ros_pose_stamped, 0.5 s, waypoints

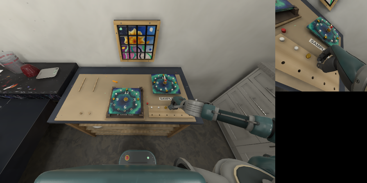R 424 -260 838, -1 0 -100, 100 0 -1, 4, tips 15 36 125, 23 55 125, 6 56 126, -10 40 64, -21 39 58. Base. Head 0 54. Camera 125 -5 1441, 59 0 -81, 0 -100 0
pose: {position: {x: 0.4237, y: -0.2602, z: 0.8384}, orientation: {x: -0.707, y: -0.707, z: 0.000, w: 0.004}}
gripper: {position: 0.0041}
thumb: {thumb_x: 0.0154, thumb_y: 0.0361, thumb_z: 0.1247}
index: {index_x: 0.0233, index_y: 0.0546, index_z: 0.1254}
middle: {middle_x: 0.0060, middle_y: 0.0558, middle_z: 0.1255}
ring: {ring_x: -0.0099, ring_y: 0.0401, ring_z: 0.0640}
little: {little_x: -0.0212, little_y: 0.0392, little_z: 0.0577}
base: {forward: 0.0000, left: 0.0000, turn_left: 0.000}
head: {pan: 0.002, tilt: 0.942}

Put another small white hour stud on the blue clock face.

pose: {position: {x: 0.4235, y: -0.2329, z: 0.8649}, orientation: {x: -0.707, y: -0.707, z: 0.000, w: 0.003}}
gripper: {position: 0.0000}
thumb: {thumb_x: 0.0170, thumb_y: 0.0548, thumb_z: 0.1181}
index: {index_x: 0.0215, index_y: 0.0466, index_z: 0.1214}
middle: {middle_x: 0.0059, middle_y: 0.0458, middle_z: 0.1205}
ring: {ring_x: -0.0099, ring_y: 0.0400, ring_z: 0.0597}
little: {little_x: -0.0207, little_y: 0.0393, little_z: 0.0537}
base: {forward: 0.0001, left: 0.0001, turn_left: 0.000}
head: {pan: 0.001, tilt: 0.941}
